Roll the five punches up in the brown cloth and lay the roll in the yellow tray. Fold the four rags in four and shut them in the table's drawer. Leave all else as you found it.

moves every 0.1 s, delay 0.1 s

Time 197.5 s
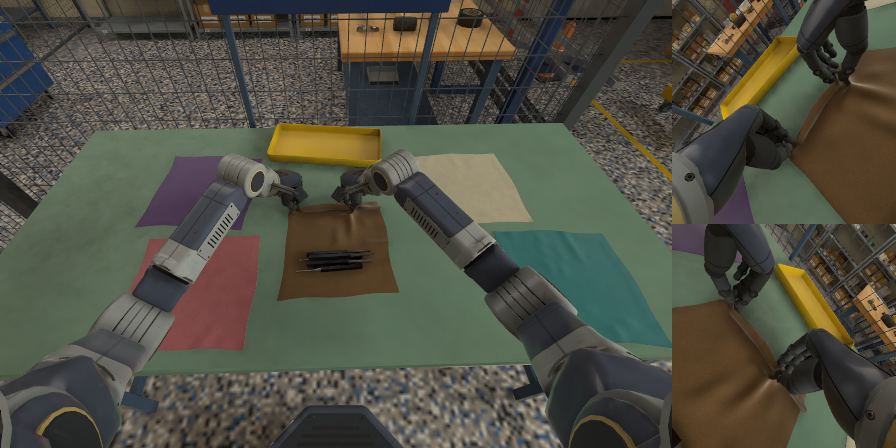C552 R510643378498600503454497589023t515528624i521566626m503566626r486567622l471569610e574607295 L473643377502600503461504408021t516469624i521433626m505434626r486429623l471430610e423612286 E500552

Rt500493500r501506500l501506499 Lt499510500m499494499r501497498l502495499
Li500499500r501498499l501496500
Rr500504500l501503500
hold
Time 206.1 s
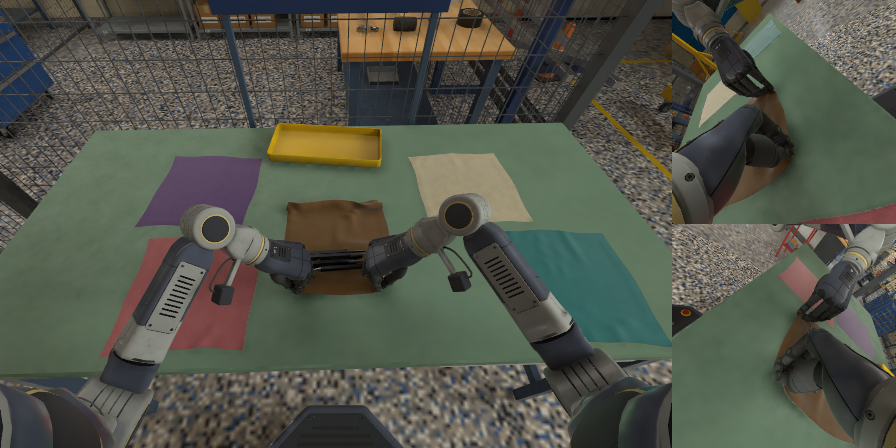C552 R524641322499600500400499494000t516540624i522551626m502547625r487547622l472549610e591616269 L480641320502600500400502493000t512458624i520452625m502449626r488453622l473451610e419623261 E500552

R500494500 L500494500
hold
hold
L500499499
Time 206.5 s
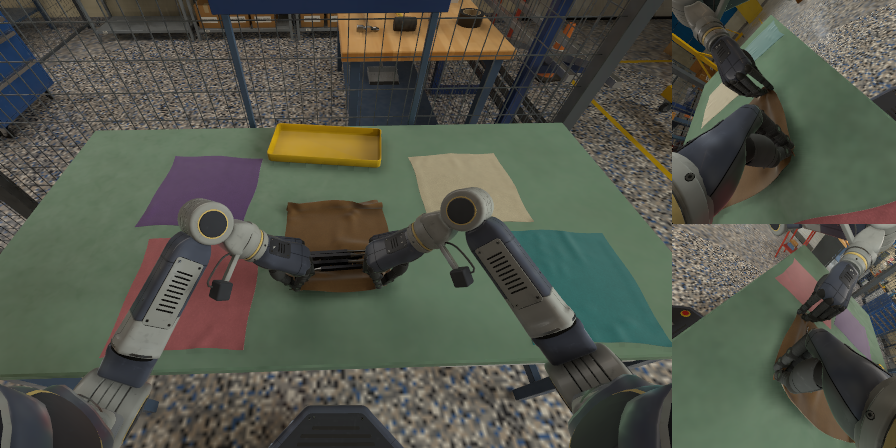C552 R524640323499600500400499493000t516541624i522551626m502547625r487547622l472549610e592616270 L480640320502600500400502493000t512458624i520452625m502449626r488453622l473451610e418623262 E500552

hold
hold
hold
hold
R500498501498500500500 L499499500498500500500
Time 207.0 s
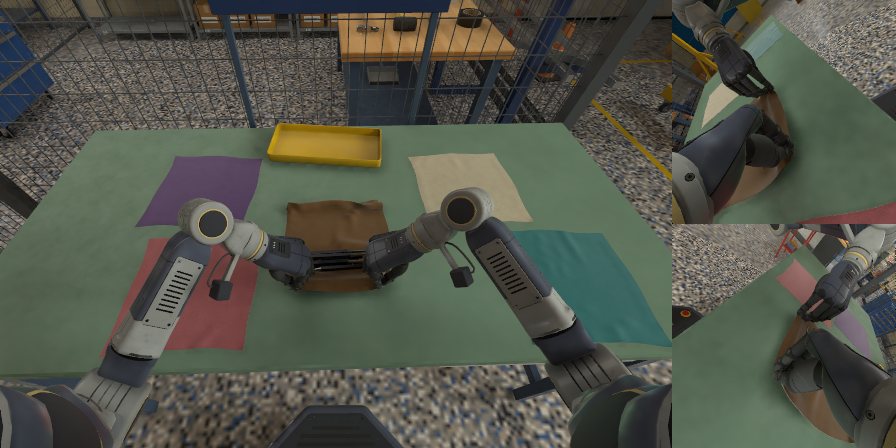C552 R524640323499600500400498493000t515541624i522551626m502548625r487547622l472549610e592616270 L480640320502600500400502493000t512458624i520452625m502449626r488453622l473451610e418623263 E500552

R501497503495500500500 L498497502495500500500
R502496504493500499500 L498495504493501500500
R501495505492500499500 L498494505492501499500
R501493506490500500500 L498494506491500499500
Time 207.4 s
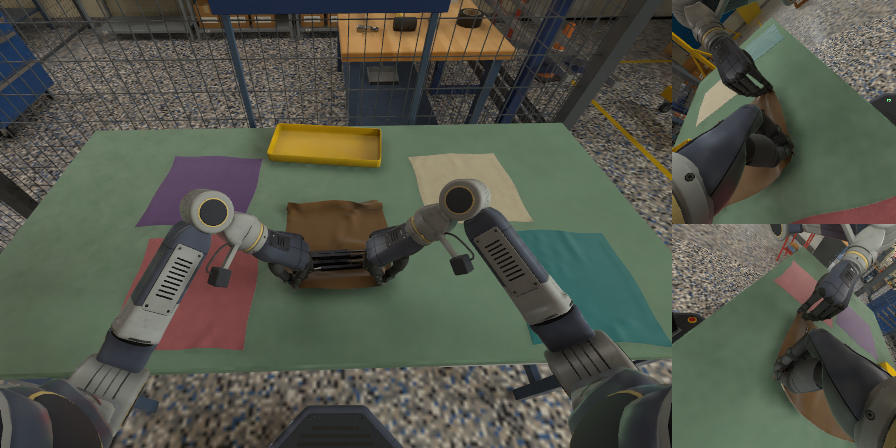C552 R524638324499599488400499493000t515541624i522551626m502548625r487547622l472549610e592613275 L479638322503599489400502494000t512458624i520452625m502449626r488453622l473451610e416620269 E500552

R502493507489500500500 L497493506489500499500
R502493508489500499500t504530485 L497493507489500499500
R501494508489500499500 L497494508489500500500
R501494508489500499500 L497494509489500500500
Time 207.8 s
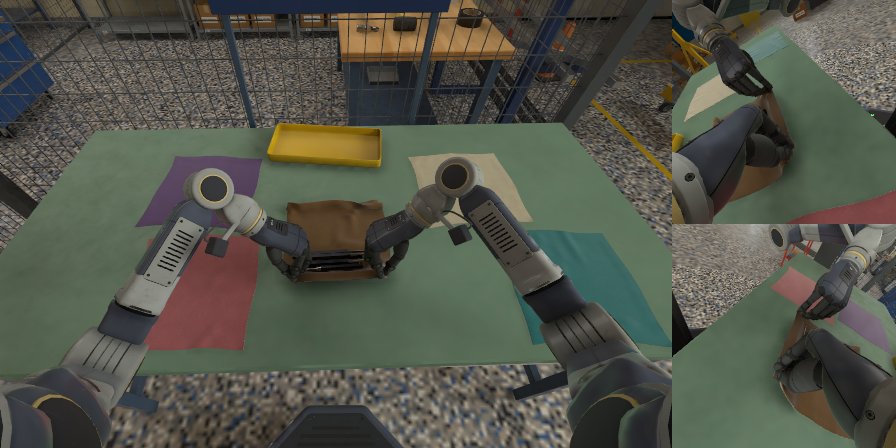C552 R525635327500596473400498493000t515542624i522551626m502548626r487547622l472549610e591608284 L478635324504596474400502494000t511458624i520452625m502448627r488453622l473451610e415615277 E500552

R502495510490500499500 L497494510489500499500
R502496511490500499500 L497496510489500499500
R501496511489500499500 L497496511489500500500
R501497512489500499500 L498497512489500500500m503512494
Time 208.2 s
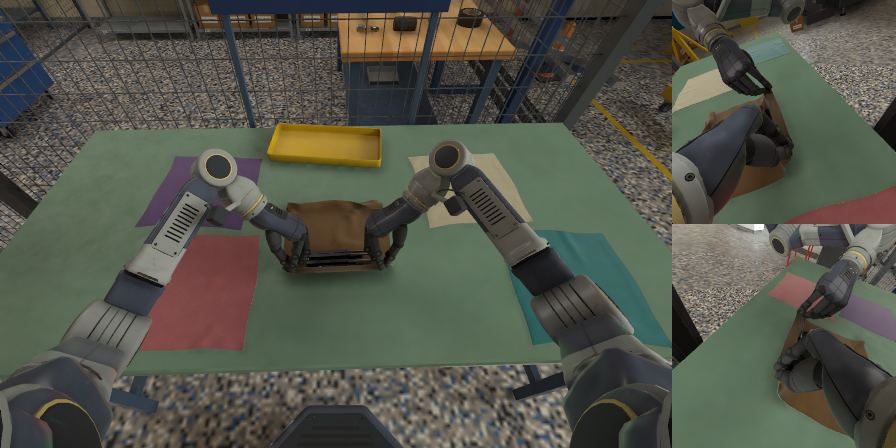C552 R525633332501590456400498494000t515543623i523552626m502549626r487547622l472549610e587603292 L477633329505590456400502494000t511458624i520452625m502448627r488453622l473451610e417610286 E500552

R501497513489500499500t504528486e489482522 L498497513490500500500
R500498513490500499500 L498498513490500500500
R500500513491500499500 L498499513490500499500
R501502513492500499500 L498502513492500499500
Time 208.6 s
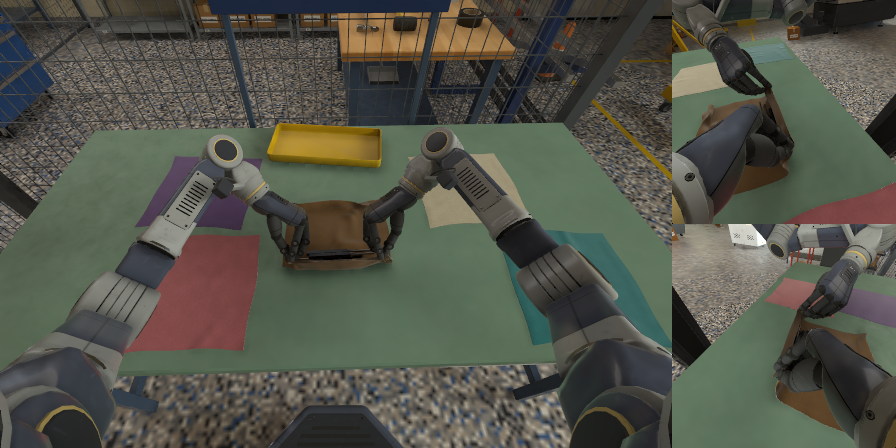C552 R525632338502582442400498494000t515543623i523552626m502549626r487547622l472549610e581596301 L477632335506582443400503493000t512458624i521452625m505447627r488453622l473451610e420604294 E500552

R501503513493500499500 L497503512493500500500
R500503511494500499500 L498503511494500500500
R500503509494499499500 L498503510495500500500
R500503508496499499500 L498503507496500500500
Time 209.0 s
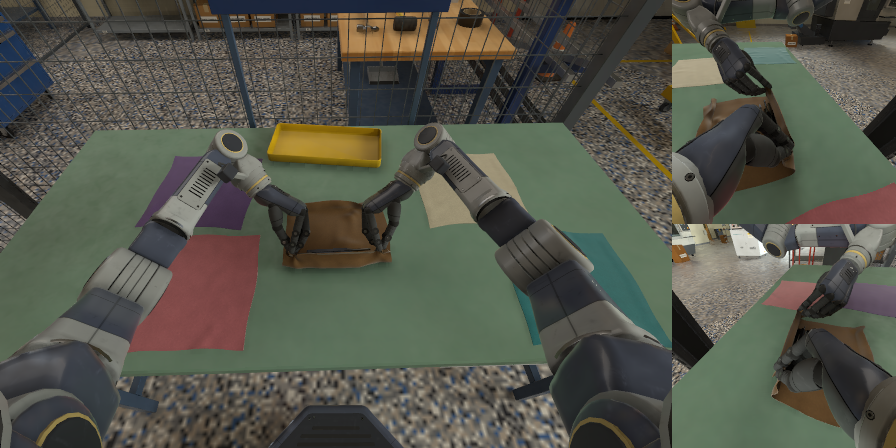C552 R525633343503575434400498493000t515543623i523552626m502549626r487547622l472549610e573590307 L477633340507576435400503493000t512457624i521452625m505447627r488453622l473451610e425599300 E500552

R500502506497500499500 L498503505496500500500
hold
hold
L499500499
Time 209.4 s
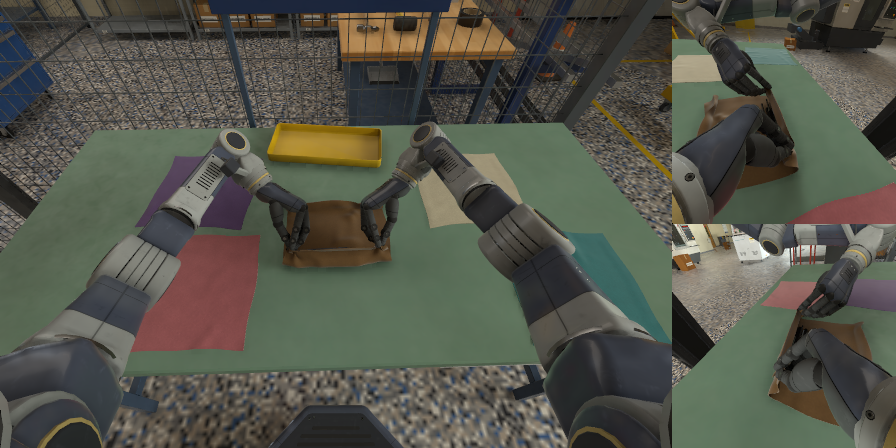C552 R525634344503574433400498494000t515543623i523552626m502549626r487547622l472549610e568588310 L477633341507574433400503493000t512457624i521452625m505447627r488453622l473451610e427597302 E500552

hold
hold
L499501498
R501499497 L499500497 B501500500
R502499495 L499500495 B503501500
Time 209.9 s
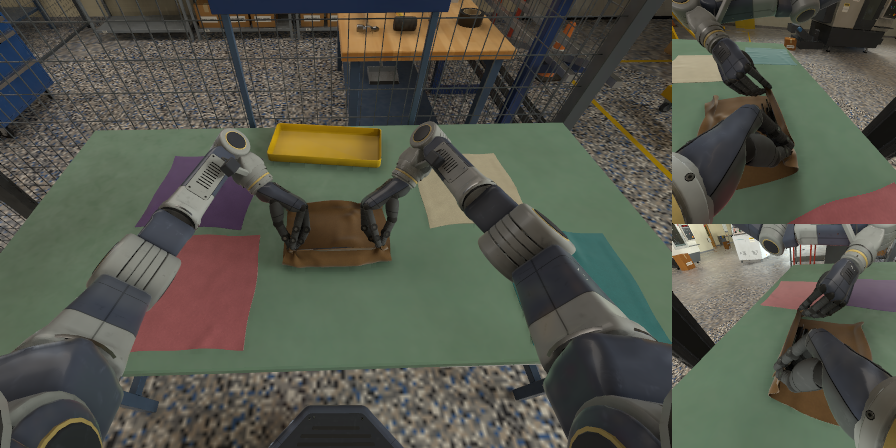C552 R525634344503574433400498494000t515543623i523552626m502549626r487547622l472549610e569588310 L477633341507574433400503493000t512457624i521452625m505447627r488453622l473451610e427597302 E500552

R502500493 L500501493 B505501500
R502500491 L500501491 B508502500
R503500489 L501501489 B510502500
R504500488 L501501488e493505494 B511503500
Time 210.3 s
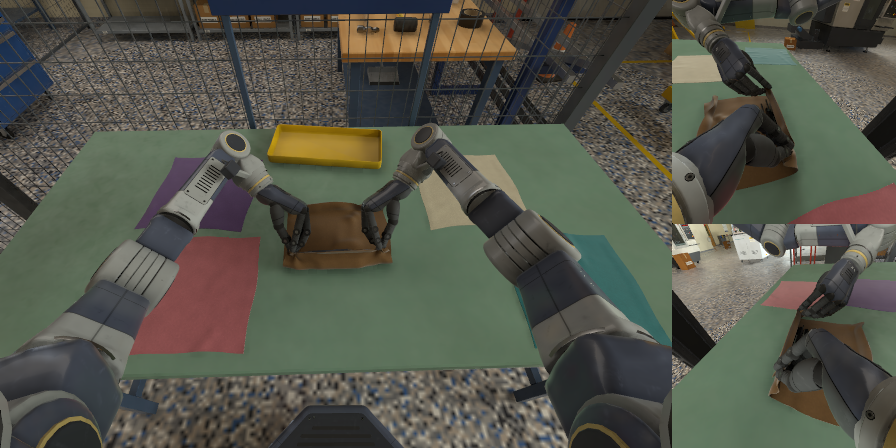C552 R525633341503574433400498493000t515543623i523552626m502549626r487547622l472549610e572591308 L477633338507574433400503493000t512457624i521452625m505447627r488453622l473451610e425600301 E500552

R504500486 L501501486 B512503500
R504500484 L502500484 B513503500
R504500483 L502500483 B514503500
R504500483 L502501483 B515503500
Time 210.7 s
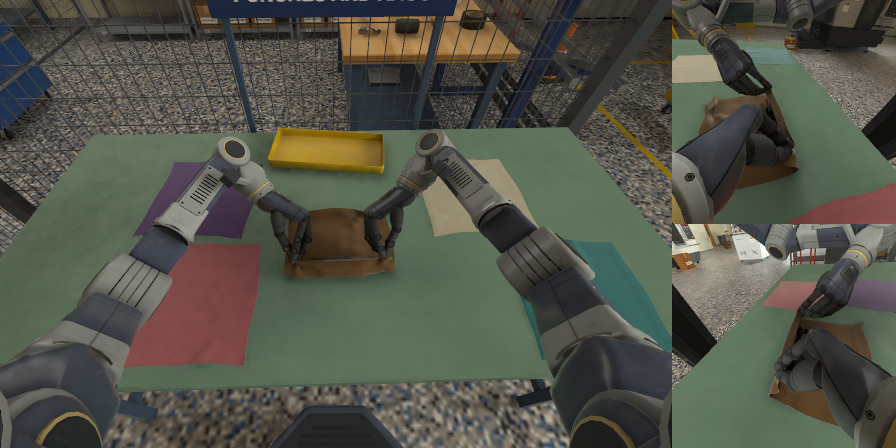C552 R527634335503574433400498494000t515543623i523552626m502549626r487547622l472549610e578596302 L479633332507574434400503493000t512457624i521452625m505447627r488453622l473451610e422603296 E500552

R504500483 L502501483500501501500 B516503500
R504500484e511507490 L502501484 B515504501
R504500484e511506490 L502500484 B514504501
R503499484 L501500484 B514503500
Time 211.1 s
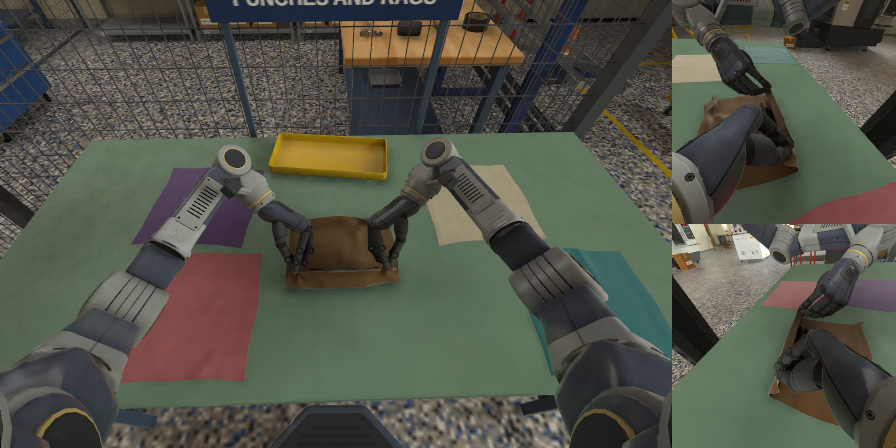C552 R528634329503574433400498494000t515543623i523552626m502549626r487547622l472549610e583600298 L480633326506574433400502494000t512457624i521452625m505447627r488453622l473451610e421607291 E500552

R504499485 L501500484 B513503500
R504500487 L502500487 B511502500
R503500488 L501500489 B510502500
R503500490 L501500490 B508502500
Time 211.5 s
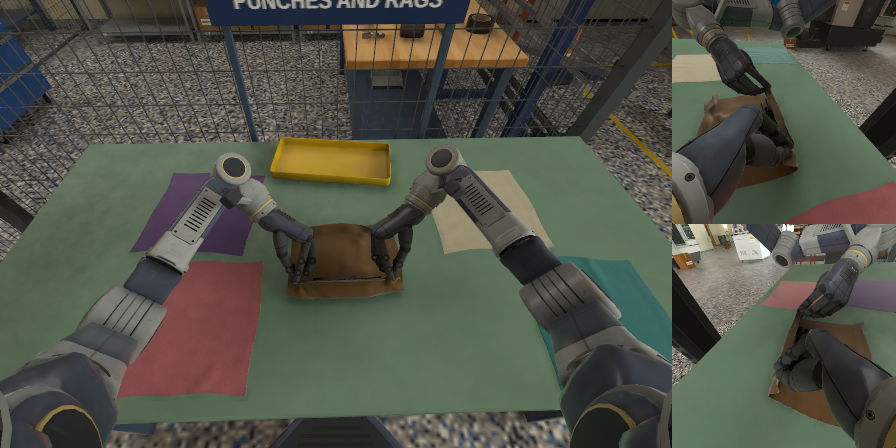C552 R529634324503574433400499494000t515543623i523552626m502549626r487547622l472549610e586603293 L481633321506574433400502494000t512457624i521452625m505447627r488453622l473451610e420611287 E500552

R502500493 L500501492 B506502500
R501499495 L499501494 B504501500
R501499496
hold
